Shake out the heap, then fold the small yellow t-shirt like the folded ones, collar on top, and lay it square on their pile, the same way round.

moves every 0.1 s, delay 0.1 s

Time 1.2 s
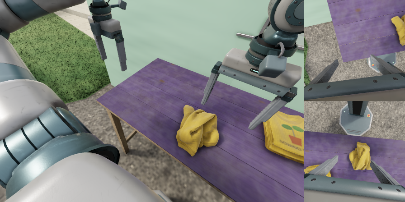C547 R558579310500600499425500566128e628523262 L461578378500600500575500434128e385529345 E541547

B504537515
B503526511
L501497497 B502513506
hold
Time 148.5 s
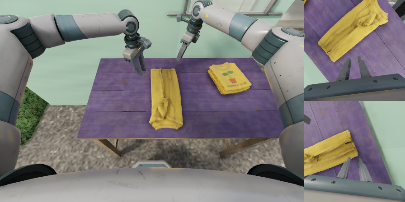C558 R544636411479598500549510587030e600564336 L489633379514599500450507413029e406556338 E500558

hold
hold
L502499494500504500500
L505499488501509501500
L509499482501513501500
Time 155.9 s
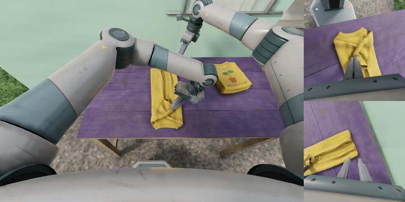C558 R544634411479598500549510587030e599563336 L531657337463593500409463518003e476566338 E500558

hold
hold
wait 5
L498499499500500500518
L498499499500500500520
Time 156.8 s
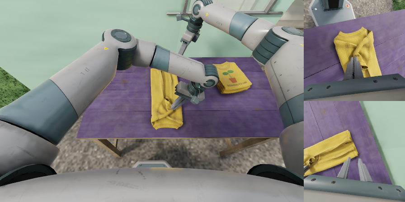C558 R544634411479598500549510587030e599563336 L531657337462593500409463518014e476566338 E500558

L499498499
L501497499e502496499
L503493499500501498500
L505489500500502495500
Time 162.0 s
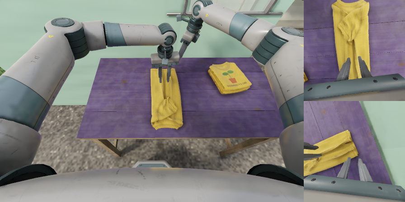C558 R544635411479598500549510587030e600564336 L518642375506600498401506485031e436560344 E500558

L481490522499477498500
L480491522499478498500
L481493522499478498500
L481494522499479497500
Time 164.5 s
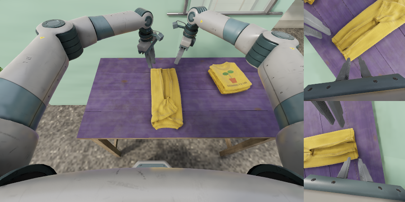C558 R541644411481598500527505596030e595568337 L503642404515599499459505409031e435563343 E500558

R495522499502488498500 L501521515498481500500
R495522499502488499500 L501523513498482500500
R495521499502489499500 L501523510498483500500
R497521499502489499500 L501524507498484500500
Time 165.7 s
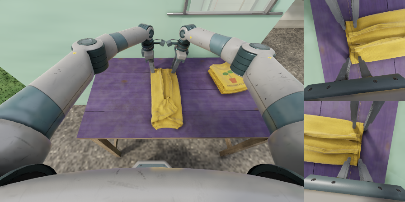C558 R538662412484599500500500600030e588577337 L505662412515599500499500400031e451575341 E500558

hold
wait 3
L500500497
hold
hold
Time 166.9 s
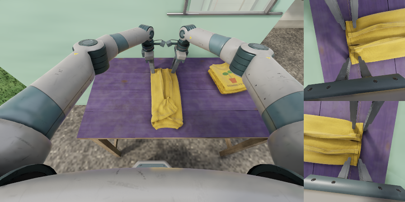C558 R538662412484599500500500600020e587577337 L505663412516599500499500400021e451576341 E500558

R500502495 L499501495500500500493
R500502495500500500494 L499501494500500500491
R500502495 L499501494500500500495
R500502495500500500495 L499501494500500500495
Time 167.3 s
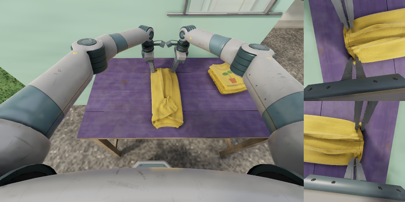C558 R538663411484599500500500600006e588578337 L505663411516599500499500400008e449575342 E500558

R500502494 L499501494
R500502494 L499501495
L499501495
R500502496
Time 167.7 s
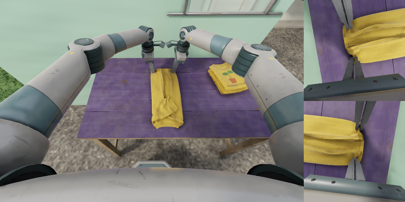C558 R538663410484599500500500600002e590578337 L505663410516599500500500400005e447575342 E500558

L499501497500500500490
hold
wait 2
R500496495500500500500 L499495495
R500489493 L499489493
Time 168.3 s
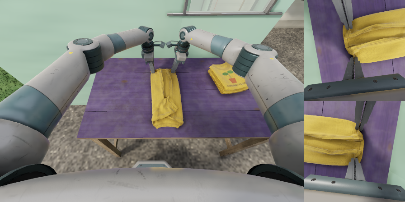C558 R538663410484599500500500600002e590577336 L505663410516599500500500400004e446575342 E500558

R501483490 L499483491
R500478489501500500500 L499478489
R500477487 L500477487501500500500
R499476486 L499476485
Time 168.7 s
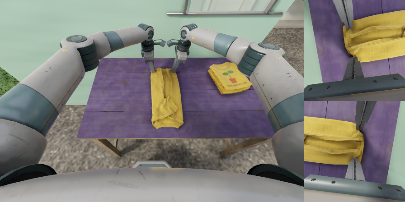C558 R538657407484599501500499600002e596574335 L505658406516599500500500400004e440571342 E500558

R500476484 L499475484e485484503
R500474482500500500500 L499474482
R500473478 L500473479500500500500
R500473476501500500500 L499473476
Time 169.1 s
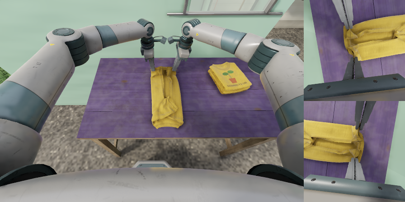C558 R538649401484599502500498600002e603570333 L505649401515599501500501400004e432565343 E500558

R500473473 L500473473501500500500
R500473471 L499473470
R499474467500500500500 L500474467
R500476465 L500475465501500500500
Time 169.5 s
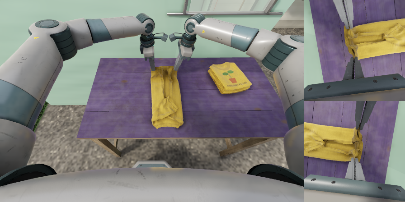C558 R539640393484599503500497600002e611566331 L505640393515599503500503400004e424559343 E500558

R500477462501500500500 L499477462e483485498
R500479460 L499479460e482484497
R500481458 L499481458500501500500
R500484456500500500500 L500484456
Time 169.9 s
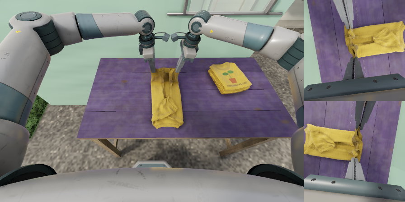C558 R539633380484599505501496600002e619562326 L505633380515599504500504400004e417554342 E500558

R500487455 L500487455501501500500
R500490454501500500500e518496488 L500490454
R500494453e518495488 L500494453
R500497453 L500497453500500500500
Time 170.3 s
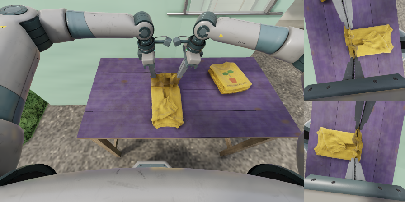C558 R539629367484599505501495600002e624561323 L505629367515599505499506400004e413551341 E500558

R500501454500499500500 L500501454501500500500
R499504455 L499504455
R500508456501500500500 L499508456e497505499
R500510457 L499511457500500500500e500506500
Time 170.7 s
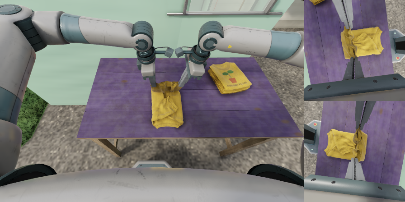C558 R539629349484599506500494600002e630561318 L505629349515599507500507400004e411552340 E500558

R500513459501500500500 L500513460501500500500
R500516462 L500516462
R500517466 L500517465
R499519468501500500500 L500519468
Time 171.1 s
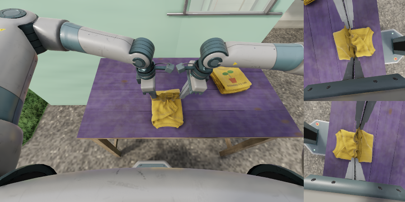C558 R539633337484598508500492600002e633564316 L505633338516598508500508400004e412554341 E500558

R499521470 L500520471501500500500
R499521473 L499520473
R500521477501500500500 L499521476
R500521479 L500521479
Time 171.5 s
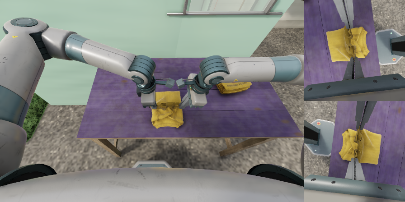C558 R539640327484598509500491600002e633570314 L505640327515598509500509400004e414560341 E500558

R500521482 L500522481
R499520484501500500500e499513496 L499521484501500500500
R499519486 L499520486
R499518488 L499518488
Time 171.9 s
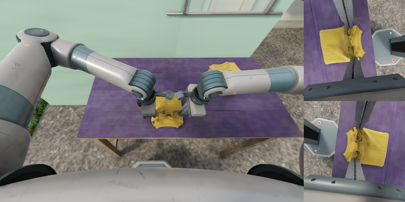C558 R539649320484598510500490600002e634577312 L505649320515598509500509400004e416569340 E500558

R499517490 L499517489501500500500
R500516491 L500515491
R500510494501500500500 L500511494
hold
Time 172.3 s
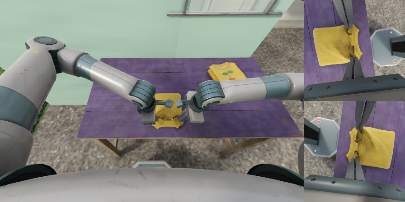C558 R539654317484598510500490600002e634581311 L505654317515598510500510400004e417573340 E500558

R499500499
hold
hold
hold
R500501497501500500500 L499501498501500500500
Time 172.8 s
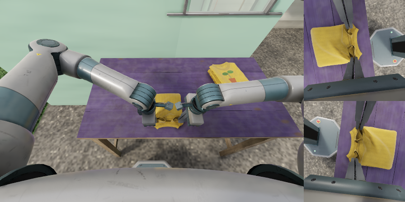C558 R539656317484598510500490599002e634582310 L505656317515598510500510401004e417574339 E500558

R500502495502500500500 L499502498502500500500
R500503493503500500500 L498503497503500500500
R500503493503500500500 L499503497503500499500
hold
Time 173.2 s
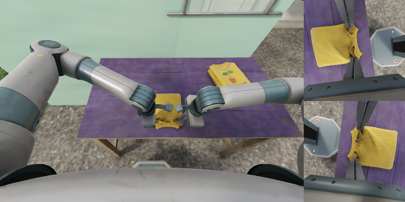C558 R539657315484598513500487599002e634584309 L505657316515598512500513401004e418576339 E500558

hold
L499500499501500500500
hold
hold
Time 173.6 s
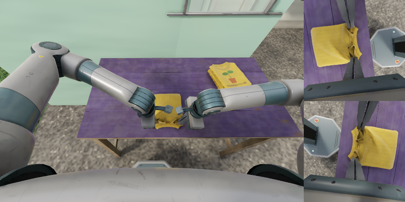C558 R539657315484598514500486599002e634584309 L505657316516598513500514401004e418576339 E500558

R499498498500500500520 L499498497500500500518
R499497497500500500534 L499496496500500500532
R500494497 L498494495
R501493498501500500512 L498493496500500500512
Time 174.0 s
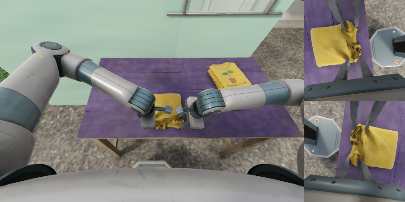C558 R539656314484598513500486599036e634584309 L505656315516598513500514401036e418576339 E500558

R502493500 L497493497501500500500
R501494501502500500500 L497493499502500500500
R501495501
hold
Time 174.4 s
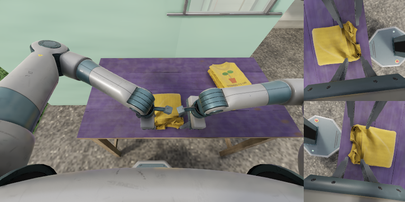C558 R540655315484598515500485599048e635583309 L504654315516598515500515401048e418575339 E500558

hold
hold
hold
hold
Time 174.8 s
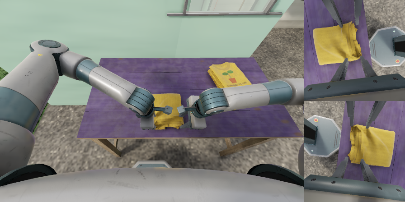C558 R540654315484597515500485599048e635583308 L504654315516598515500515401048e418575339 E500558

hold
R499500499 L500500499
R499502499499500499500 L500502498499500500500
R499504499498500499500 L500504497498500500500
R499506499498500500500 L499506497
R499508499498500500500 L499508497497500500500e498502499
R499510499497500500500 L499510497497500500500e497502499
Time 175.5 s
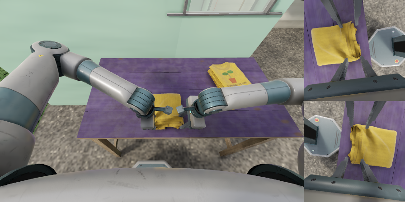C558 R540656315484598513500487599048e635583308 L504656314516598513500513401048e418576339 E500558

R499512499497500500500 L500511497497500500500
R499512499497500500500 L499512498498500500500
R499512498498500500500 L500511498498500500500
R499509498 L499510499
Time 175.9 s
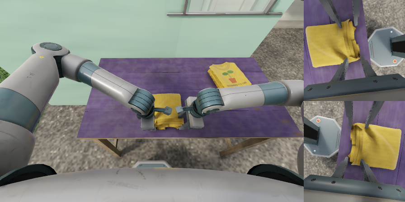C558 R540660315484598510500490599048e634585308 L504659314515598510500510401048e417577339 E500558

R499506498499500500500 L499506499499500500500
L499503499
hold
hold
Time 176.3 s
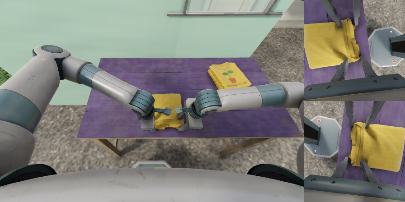C558 R540662315484598509500491600048e634586308 L504662314515598509500509400048e417579338 E500558

L500501499
R500501500500500500493 L500501499500500500491
R500501501 L500501500
R500502502500500500490 L499501501500500500490
R499501502500500500490 L499501502499500500494
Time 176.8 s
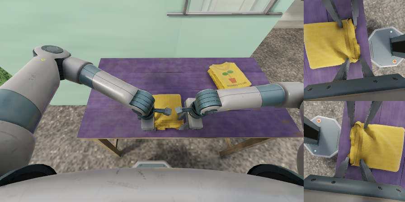C558 R540662315484598509500491600032e634586307 L504662314515598509500509400038e417579338 E500558

R499502503500500500494 L499501503499500500490
R499502503 L499502503
R500502503499500499493 L499502503500500500490
R500502504 L499502504500500500490
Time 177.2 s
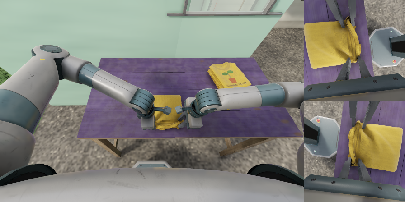C558 R540662317484598509500491600020e634586308 L504662316516598509500509400019e416578338 E500558

R500503504499500499492 L499502504500500500493
R500503505500500500500e499497502 L499503504
R500503504500500500493 L500503504500500500494
R500504506500500500493 L500503506500500500494
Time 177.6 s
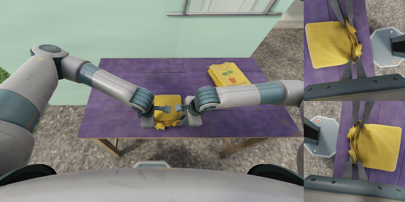C558 R540662318484598509500491600006e634585309 L504662317516598509500509400007e416578339 E500558

R500504506 L499504506
R500504506 L499504506
hold
hold
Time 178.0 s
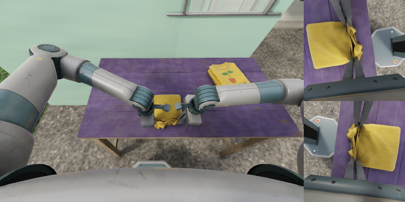C558 R540662320484598508500492600006e634584309 L504663318516598509499509400007e415578339 E500558

hold
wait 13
R500499501 L499499501
R500494501 L499494502
R500488502 L499487503
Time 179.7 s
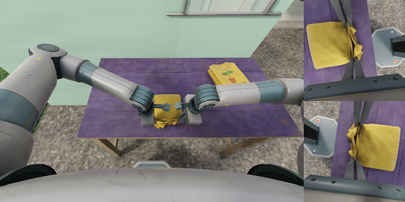C558 R540662320484598508500492600006e634584309 L504662319516598508499509400006e415577338 E500558

R500482502501500500490 L499481503501500500490
R500476502 L499476503501500500500
R499474502501500500500 L499474504
R499473505 L499473506
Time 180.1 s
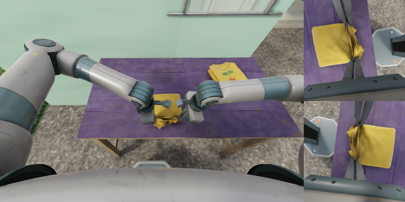C558 R540655320484598509500491600004e635580310 L504655320516598509499509400005e415572339 E500558

R499474507 L500473508
R499475508501500500500e499481507 L499476509501500500500
R499477508 L500478509
R499481507 L499482508
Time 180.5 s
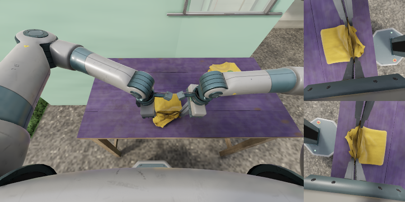C558 R540647323484598510500490599004e635576311 L504647322516598510500510400005e414567340 E500558

R499486506 L500485507
R500491504 L500491504
L500495502
hold
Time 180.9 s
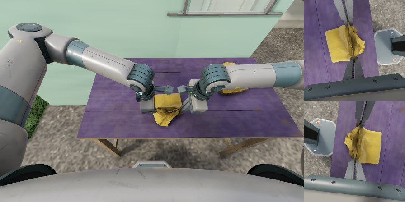C558 R540642325484598510500490599004e635571312 L504642325516598510500510401005e414562340 E500558

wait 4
L499500499
hold
L499500500
hold
hold
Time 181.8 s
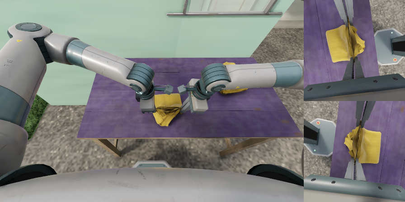C558 R540642325484598510500490599004e635571312 L504643325516598510500510401005e413562340 E500558

hold
R499503497 L500502495500500501500
R499506493 L500504491
R499511490 L501508487500500502500
R499514488 L500510486500500503500e512504503
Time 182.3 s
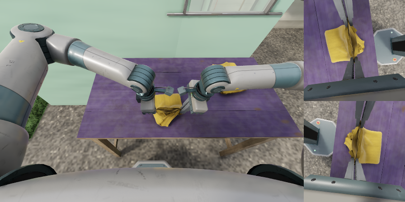C558 R540644323484598510500490599004e635573312 L505644323515598510500510401005e415563341 E500558

R499518488 L500513485500500503500
R500521488 L500515485500499504500
R500523489 L500517486500499504500
R500523491 L500517488500499504500
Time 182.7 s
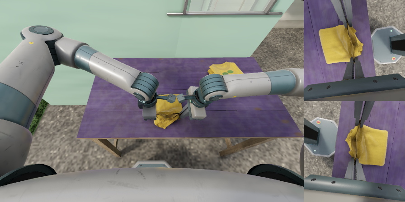C558 R540650320484598510500490599004e635576311 L505648319511599510500510400005e419565342 E500558

R499523493 L500517491501500503500
R499522494 L499516493500500503500
R499519496 L499514495
R499515497e497505499 L498511497500500502500
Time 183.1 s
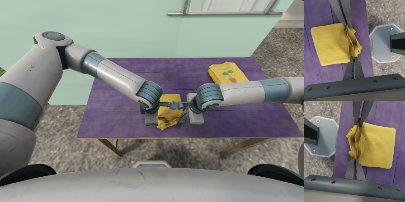C558 R540659318484598510500490599004e634583308 L505655316506599510500510400005e425570342 E500558

Re498502500 L499507499
R499504499 L499503499
hold
hold
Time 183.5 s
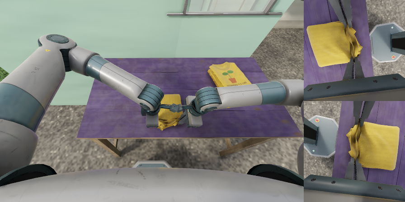C558 R540662318484598510500490599005e634584308 L505657316505599510500510401005e425572342 E500558

hold
L499498497500500500517
L499496495500500500533
L499494494
L498492494500500500504
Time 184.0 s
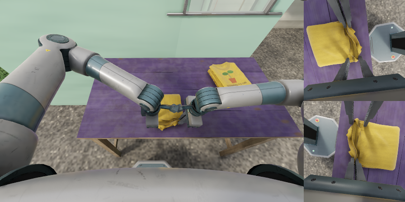C558 R540662318484598510500490599005e634584308 L505656315505599510499510401038e426572342 E500558

L498491495501500500500
L497489497502500500506
L496487498503500500500
L493485499503500500505
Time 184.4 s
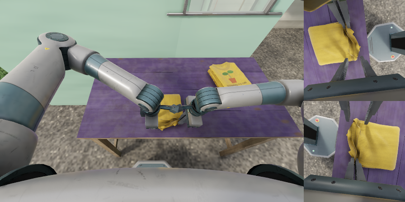C558 R540662318484598510500490599005e634584308 L504653314505599512500512401048e426570342 E500558

L490485498503500500500
L488486498503500500504
L487489498503500500500
L487491499503500500500
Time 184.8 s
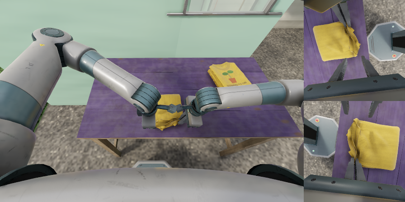C558 R540662318484598510500490599005e634584308 L500648314505599516500516401057e424566342 E500558

hold
L495497499
hold
hold
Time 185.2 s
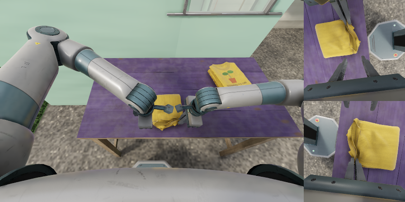C558 R540662318484598510500490599005e634584308 L498647314505598517499517401057e422565342 E500558

hold
R499498498
R499496496500500499515
R500494494
R499493492500500500514
R499491492500500500500
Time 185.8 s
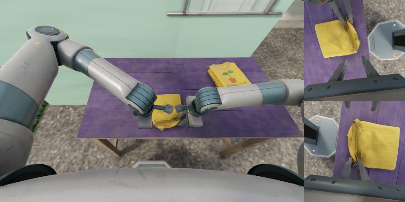C558 R540660317484598510500490599030e634584308 L498647314505598517499517401057e422565342 E500558

R499489493500500500504 L500499499500500500496
R499484494 L500498503
R500480496 L501497507499500499497
R500479498 L502496512498500499500
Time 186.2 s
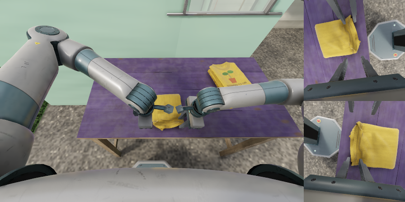C558 R540656315484598510500490599034e634582309 L498646314505598517499517401049e422565342 E500558

R499480500499500499500 L503495516497500499496
R499480506498500499500 L503495521497500499500
R499480512498500499503 L504494524496500499496
R500481519497500499500 L504495527496500499500
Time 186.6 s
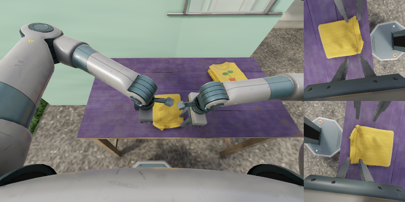C558 R540650316485598509500491600035e634578311 L500645320506599513500513401041e418562342 E500558

R499482525e497479509 L505495529496500498497
R499486531497500498500 L505496531496500498500
R499490535 L505497533496500498500
R500494538497500498500 L505498534496500499500e496493500
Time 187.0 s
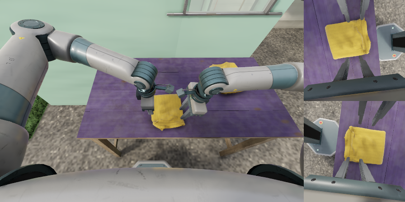C558 R540644325486599506500494600037e633571315 L502644331508599508500508400038e415560341 E500558

R500497540 L505499535497500499500
R500499540498500499500 L505500534497500499500
R499501539498500499500 L504501532497500499500
R499502537498500499500 L504502530497500498500
